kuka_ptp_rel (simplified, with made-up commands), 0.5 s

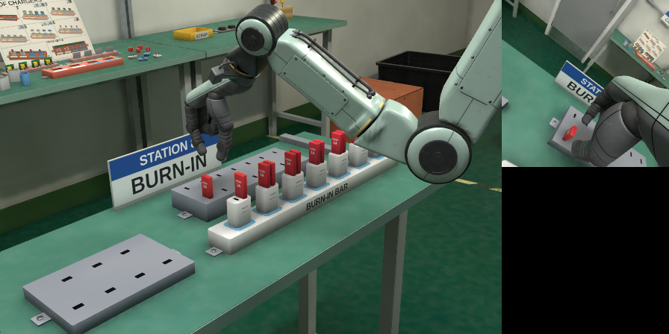R joints -9 17 111 -16 -95 22, 644 48 146, -1 0 -100, 94 -33 -1, 17, tips 19 30 148, 20 82 150, 8 51 88, -14 48 79. Torso joints 677. Camera 119 976 540, 40 -84 -38, -91 -42 -3

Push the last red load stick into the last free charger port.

PTP_REL {A1 1.68, A2 -1.46, A3 -8.26, A4 1.24, A5 9.75, A6 0.99}
GRIP(18.0)
SET_middle({middle_x 0.0, middle_y 0.9, middle_z 0.9})
